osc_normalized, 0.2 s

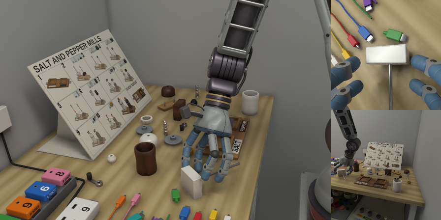R 609 -7 901, 10 51 -85, 73 -62 -29, 66, tips 18 -41 147, 18 41 146, -18 41 146, -18 -41 146. Base. Camera 435 616 1376, 34 -83 -44, -93 -36 -6

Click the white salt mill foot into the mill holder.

[0.000, -0.001, -0.061, 0.000, 0.000, 0.000, 0.03, 0.000, 0.023, 0.000, 0.000, -0.025, 0.000, 0.000, -0.025, 0.000, 0.000, 0.025, 0.000, 0.000, 0.000, 0.000]
